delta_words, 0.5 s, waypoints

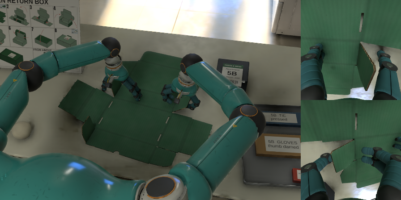R 43 1031 888, -18 97 15, -91 -22 34, 46, tips 0 -32 130, 12 31 131, -12 31 130. L -177 1047 977, 4 100 4, -93 2 38, 126, tips 0 76 145, 12 -75 146, -12 -75 146. Base. Camera 1061, -4 75 66, 100 6 0

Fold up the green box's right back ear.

R left 49 up 21 away 22 tipaway 1 tipleft 1 close 3t500499500i500494500m500494500 L down 16 near 2 tipnear 1 tipright 1 close 7t500491504i500503501m500503501 B500500500
